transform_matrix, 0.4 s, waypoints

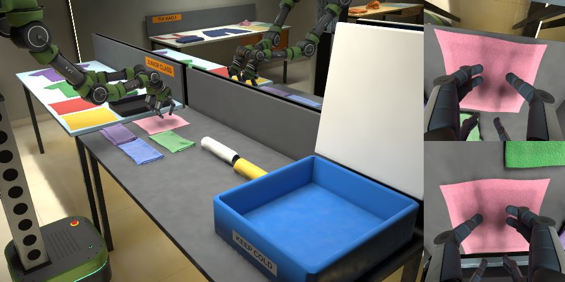R 713 -91 878, -1 0 -100, -100 0 1, 40, tips 0 -29 145, 12 28 147, -12 28 147. L 723 45 878, 0 0 -100, 100 0 0, 39, tips 0 29 145, 12 -28 146, -12 -27 146. Base. Camera -242 -1892 1644, 52 74 -42, 81 -59 -4
right matrix: -0.002 -1.000 -0.005 0.713 -1.000 0.002 0.002 -0.091 -0.001 0.005 -1.000 0.878; gripper: 0.040; thumb: 0.000 -0.029 0.145; index: 0.012 0.028 0.147; middle: -0.012 0.028 0.147
left matrix: 0.005 1.000 0.000 0.723 1.000 -0.005 0.002 0.045 0.002 0.000 -1.000 0.878; gripper: 0.039; thumb: 0.000 0.029 0.145; index: 0.012 -0.028 0.146; middle: -0.012 -0.027 0.146
base: 0.000 0.000 0.000

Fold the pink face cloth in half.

right matrix: -0.002 -1.000 0.002 0.713 -1.000 0.002 0.001 -0.090 -0.001 -0.002 -1.000 0.819
left matrix: 0.004 1.000 0.002 0.721 1.000 -0.004 0.001 0.044 0.001 0.002 -1.000 0.819; index: 0.012 -0.027 0.146
